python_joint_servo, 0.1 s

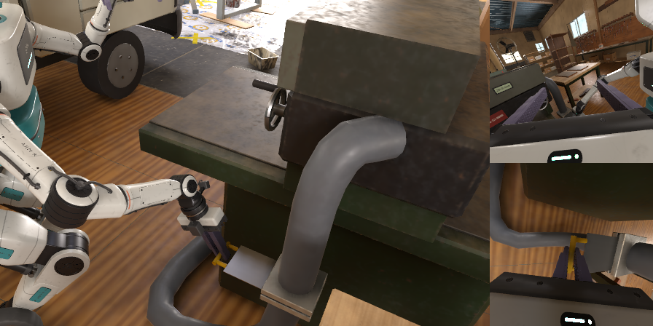R joints 54 46 -79 77 -139 58 -1, 587 -372 494, 40 -21 -89, 63 -64 44, 13. L joints 55 34 -7 108 -65 76 -30, 430 84 1082, 9 -99 -7, -99 -8 -14, 128. Torso joints 147. Camera 339 -1089 1369, 30 75 -58, 95 -32 8
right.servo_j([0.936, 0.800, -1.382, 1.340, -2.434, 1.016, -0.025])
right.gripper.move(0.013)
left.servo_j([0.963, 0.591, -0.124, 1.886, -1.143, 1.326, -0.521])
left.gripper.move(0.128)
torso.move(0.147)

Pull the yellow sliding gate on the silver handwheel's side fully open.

right.servo_j([0.931, 0.807, -1.385, 1.378, -2.424, 1.037, -0.010])
right.gripper.move(0.000)
left.servo_j([0.961, 0.593, -0.121, 1.890, -1.141, 1.326, -0.520])
